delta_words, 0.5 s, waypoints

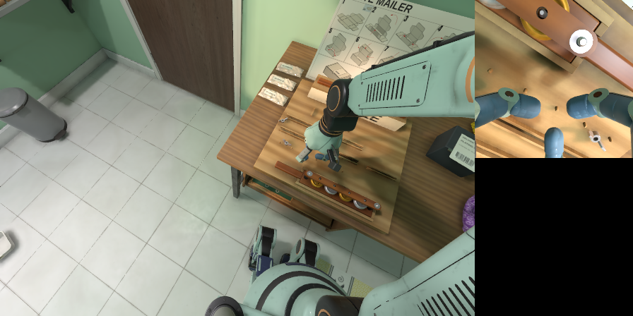R 228 550 259, 1 100 -2, -90 1 43, 27, tips 0 -22 133, 19 10 133, -19 11 133. Base. Camera 615, 0 91 41, 100 0 0

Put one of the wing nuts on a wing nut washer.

R left 58 down 16 away 59 tipaway 1 ccw 12 tipleft 1 close 1t500500500i500500500m500500500 B500500500
